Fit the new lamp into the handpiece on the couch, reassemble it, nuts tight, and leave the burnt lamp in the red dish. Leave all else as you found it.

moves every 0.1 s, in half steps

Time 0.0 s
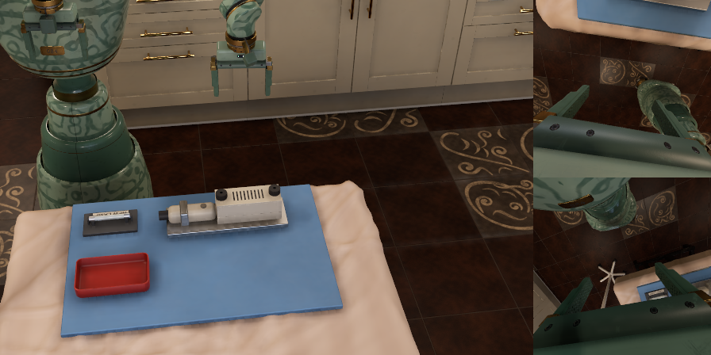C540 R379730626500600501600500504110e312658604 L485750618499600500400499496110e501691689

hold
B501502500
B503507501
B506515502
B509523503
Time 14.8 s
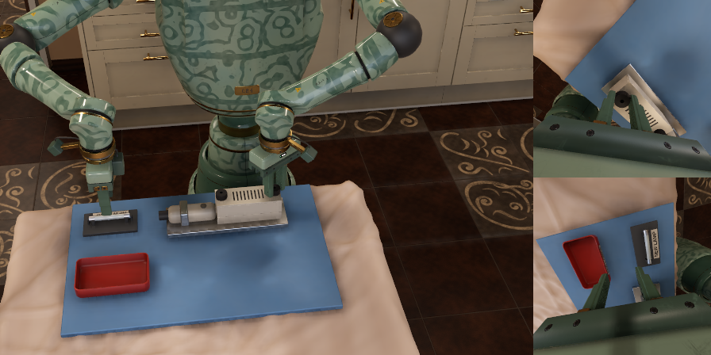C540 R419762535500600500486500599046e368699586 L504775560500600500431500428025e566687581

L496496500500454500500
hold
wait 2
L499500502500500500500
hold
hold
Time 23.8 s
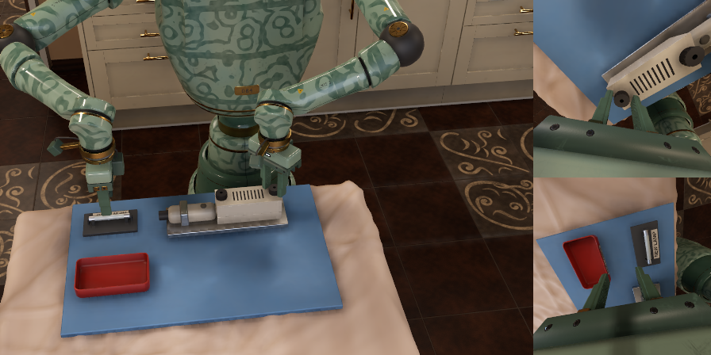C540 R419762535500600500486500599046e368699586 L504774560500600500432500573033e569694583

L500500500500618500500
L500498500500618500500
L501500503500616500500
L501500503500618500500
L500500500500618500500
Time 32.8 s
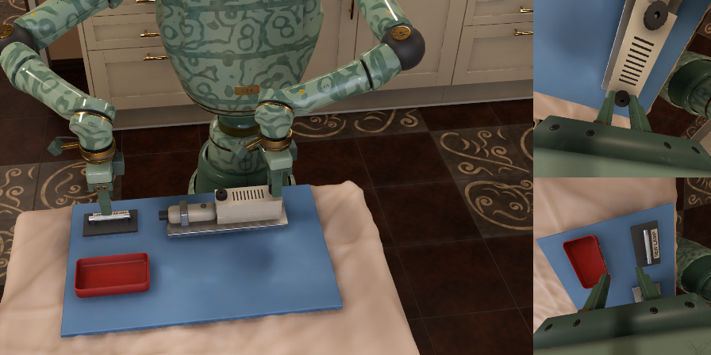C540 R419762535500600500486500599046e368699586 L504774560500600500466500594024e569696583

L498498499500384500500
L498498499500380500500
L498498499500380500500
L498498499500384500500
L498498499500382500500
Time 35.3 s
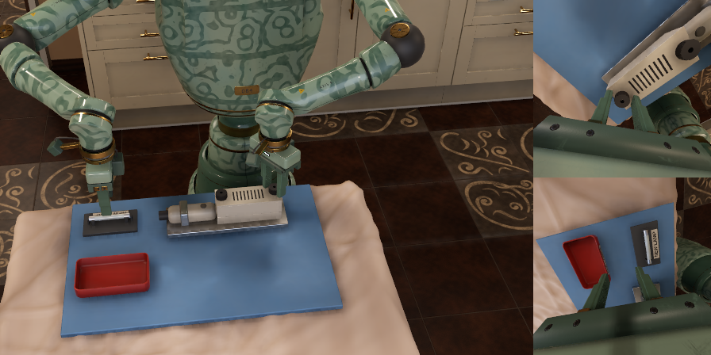C540 R419762535500600500486500599046e368699586 L504774560500600500439500579034e569695583

L501500503498606499500
L499498502498608499500
L500498500500608500500
L502500501500608500500
L502500501500608500500
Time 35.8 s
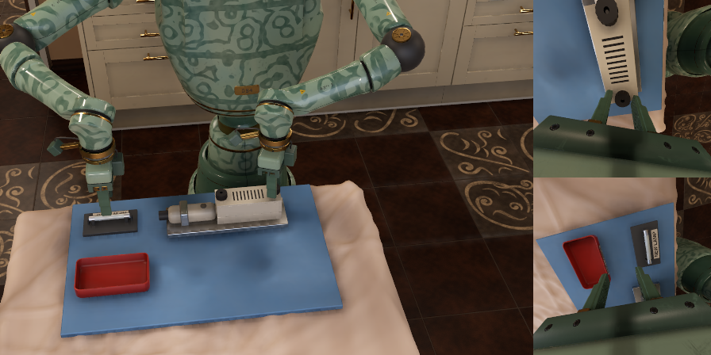C540 R419762535500600500486500599046e368698586 L504774560500600500526500597034e570698584

L500500500500608500500
L499500502500608500500
L500498500500608500500
L500500500500606500500
L500500500499608502500
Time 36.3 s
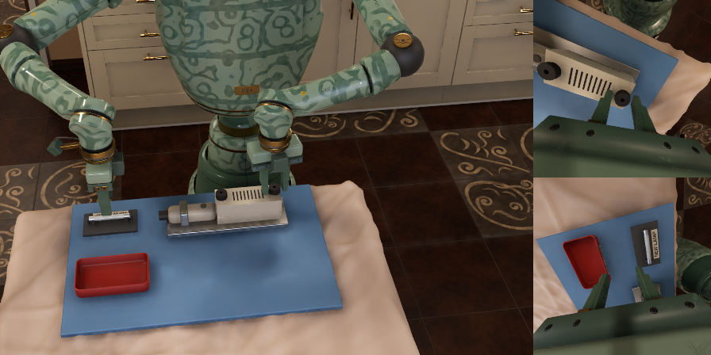C540 R419762535500600500486500599046e368698586 L504774560500600500598500518034e570702585

L501498503499606502500
L501498503500594500500
L499500502500574500485
L499500502500516500500
L500500500500454500500
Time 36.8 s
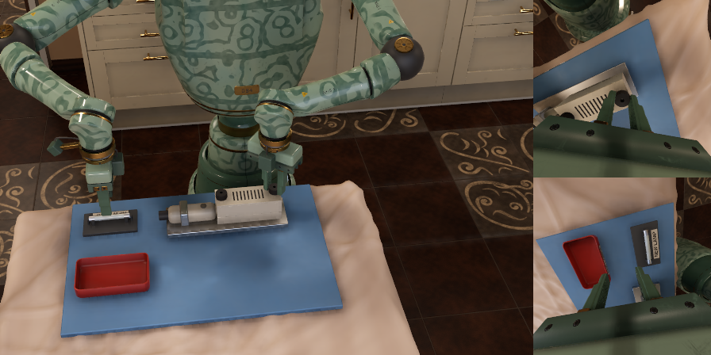C540 R419762535500600500486500599046e368698586 L504774560500600500588500453024e571704586

L500498500500416500500
L500498500498398499500
L500498500498392499500
L500498500500390500500
L500498500500392500500
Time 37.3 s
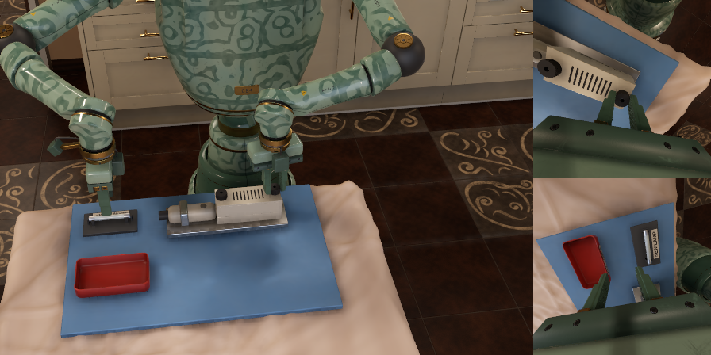C540 R419762535500600500486500599046e368698586 L504774560500600500595500532024e570701585

L500498500500392500500
L500498500500392500500
L498498499500392500500
L498498499500392500500
L498498499500392500500
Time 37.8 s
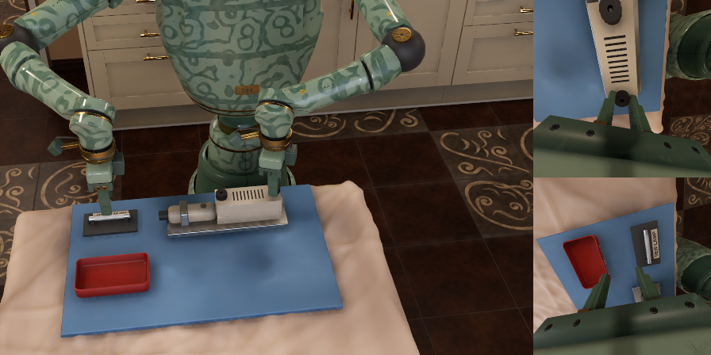C540 R419762535500600500486500599046e369698586 L504774560500600500512500599024e570697584

L498498499500392500500
L498498499500392500500
L498498499500390500500
L498498499500392500500
L498498499500392500500
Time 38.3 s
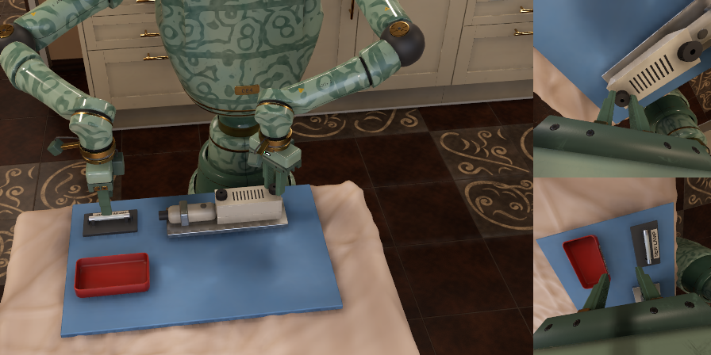C540 R419762535500600500486500599046e368698586 L504774560500600500421500562024e569693582

L498498499500390500500
L498498499500392500500
L498498499500394500500
L498498499500392500500
L498496499500394500500
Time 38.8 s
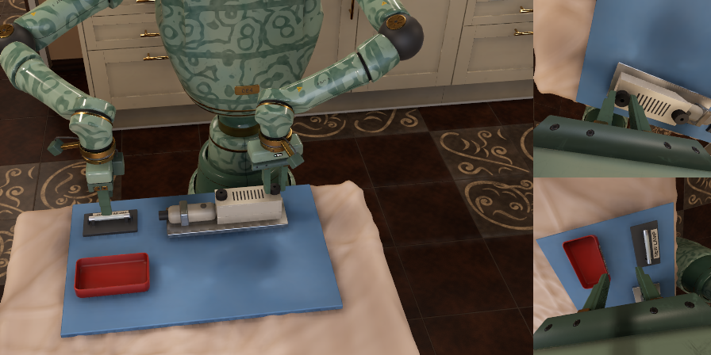C540 R419762535500600500486500599046e368698586 L504774560500600500407500464024e567689581

L498494499500404500500
L498492499500422500500
L498494499500454500500
hold
hold
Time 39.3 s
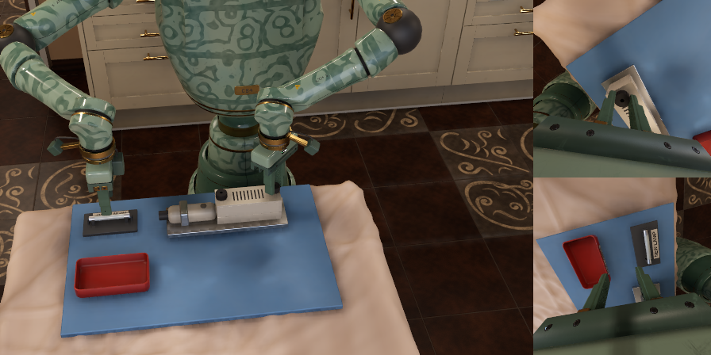C540 R419762535500600500486500599046e368698586 L504773560500600500441500419024e566685581

hold
L500484496499520502500
L500472487499542502500
L509478465500560500500
L514488439498572499500
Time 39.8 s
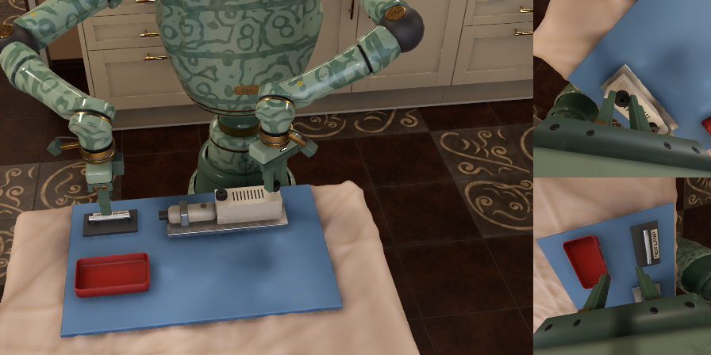C540 R419762535500600500486500599046e368698586 L504769556500600500421500438024e567685581

L518498417500580500500
L519506407500584500500
L516524421498588499500
L513544443497590501500
L509562469497588501500
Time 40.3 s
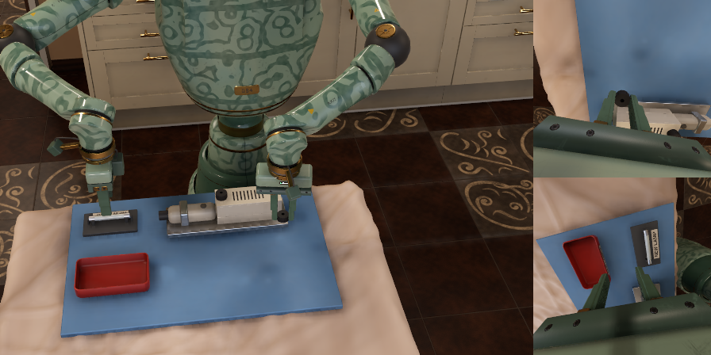C540 R419762534500600500486500599046e368698586 L508773535500600501401500514024e561696581

L504574489496588499500
L501572498496584499500
L499560502498578499500e480536508
L499544502499566502500
L500528500500548500500
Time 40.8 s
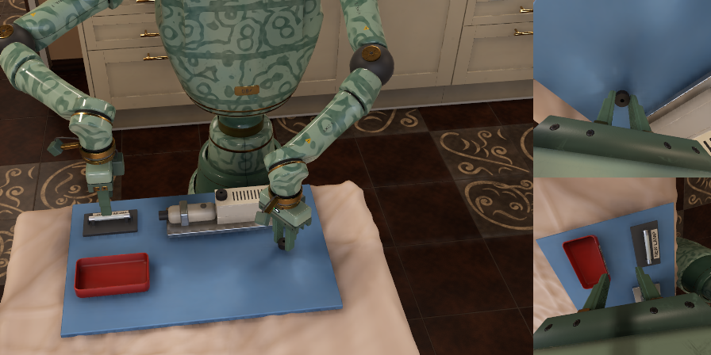C540 R419762535500600500486500599046e368699586 L509790533500600500437500577024e555708583

L502512501498526499500
L499504502498510499500
L499500502500502500500
hold
L500500500500500500517
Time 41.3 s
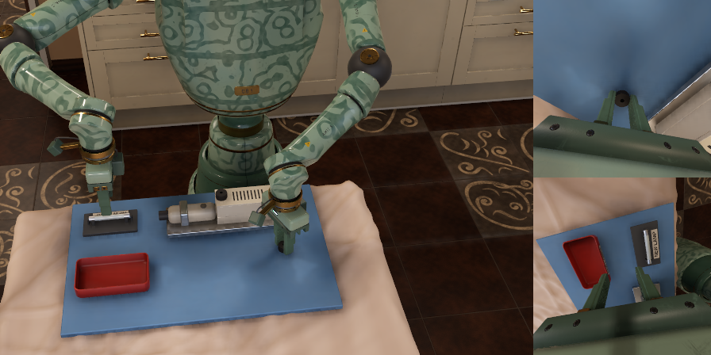C540 R419762534500600500486500599046e368699586 L509792533500600500446500584024e554709584

hold
hold
hold
L499498502500498500505
L499486502
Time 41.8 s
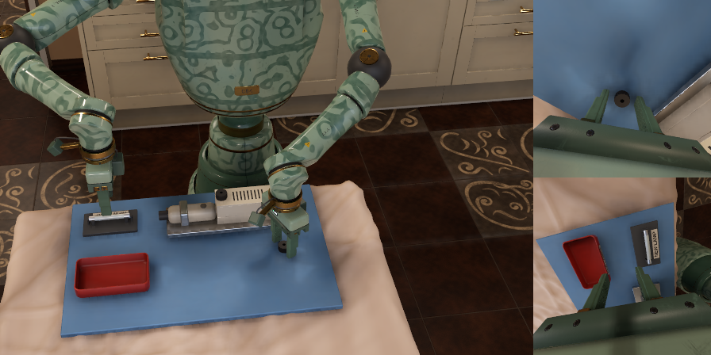C540 R419762535500600500486500599046e368699586 L509792533500600500446500584046e554709584

L502474501500506500500
L502458501500536500500
L499446502500568500500
L497434501500584500500
L497428503500590500500
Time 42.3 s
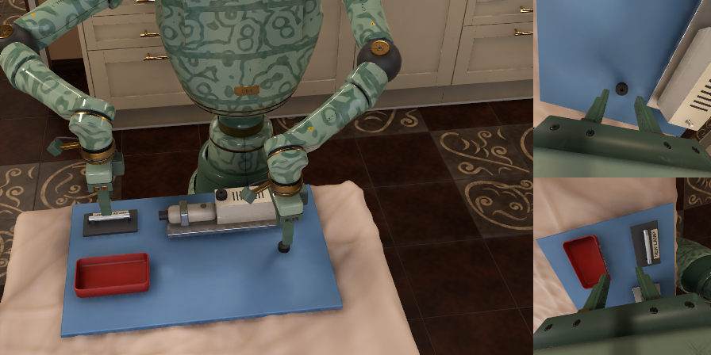C540 R419762535500600500486500599046e368699586 L509780533501600499487501599046e559703582

L486434510502592501500e513466494
L475446516502594501500
L458464527500598500500
L446478536500604500500
L437492543500606500500
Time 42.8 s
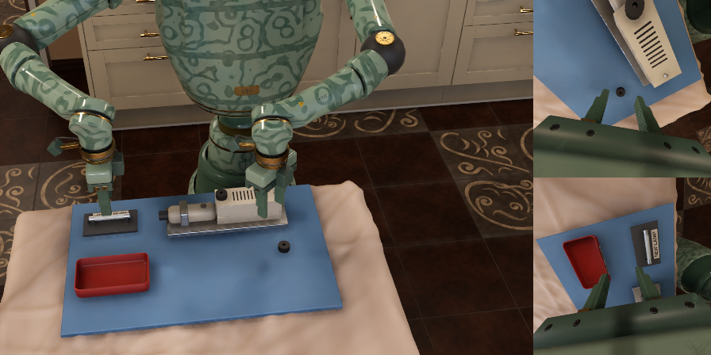C540 R419762535500600500486500599046e368699586 L500767539500600500571500570046e559699581

L430500546500606500500
L432504545500604500500
L437504543500604500500
L446502538500602500500
L454502532502598501500
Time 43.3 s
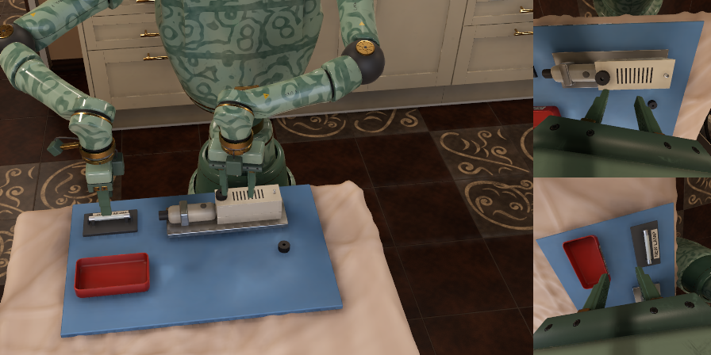C540 R419762535500600500486500599046e368699586 L483767551501600499597499477046e549704581

L461502526502592501500
L469502521500590500500
L477500517499588502500
L485500512499580502500e490504503
L492500505500548500500e494498500
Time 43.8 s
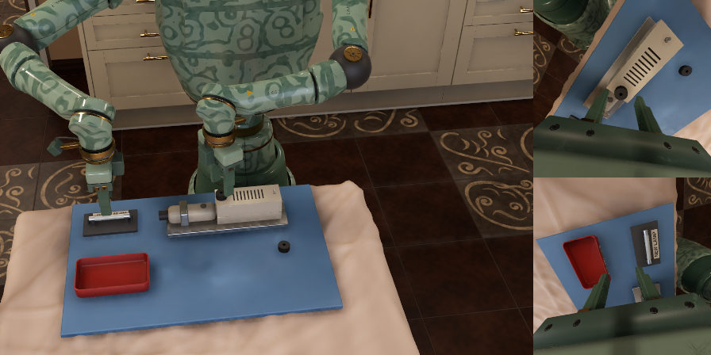C540 R419762535500600500486500599046e368698586 L475768556500600500548500412046e543707582

Le496500500
hold
hold
L502514501500520500489
L502528501500540500500
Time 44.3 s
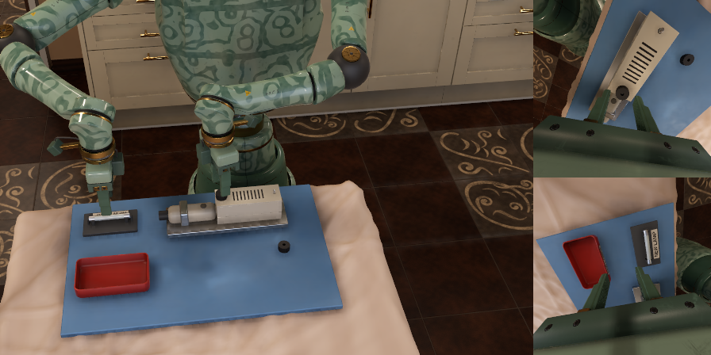C540 R419762535500600500486500599046e368698586 L474769556500600500536500407034e542708583

L500530500500546500500
L501524498499542502500
L500514500499526502500
L502504501500510500479
hold
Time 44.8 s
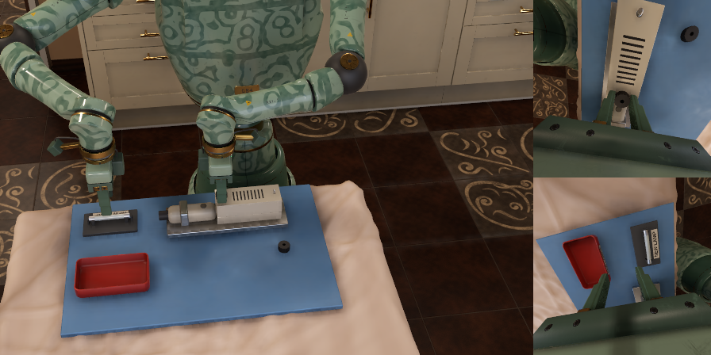C540 R419762535500600500486500599046e368698586 L474775556500600500507500400025e542712585

L500498500
hold
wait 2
L500498500500468500500
L500498500500434500500
L500498500500410500500
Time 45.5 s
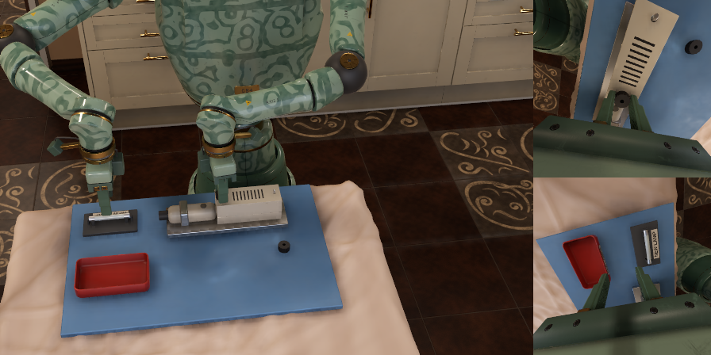C540 R419762535500600500486500599046e368698586 L474775556500600500531500405025e542712584

L500498500500398500500
L500498500501392498500
L500498500501390498500
L500498500500390500500
L500498500498390499500
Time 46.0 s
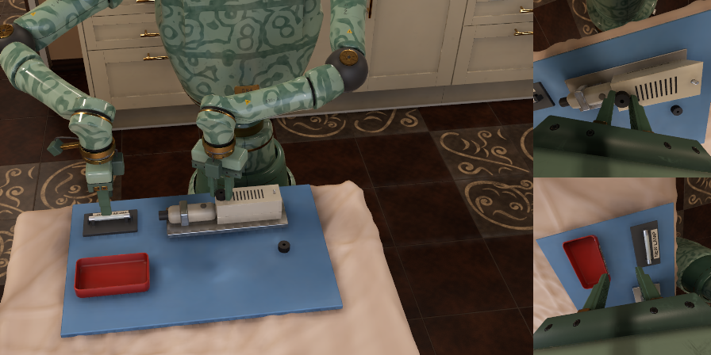C540 R419762535500600500486500599046e368698586 L474775556500600500597500475025e542710583

L500498500499390497500
L500498500501390498500
L500498500501392498500
L500498500501392498500
L500498500501390498500
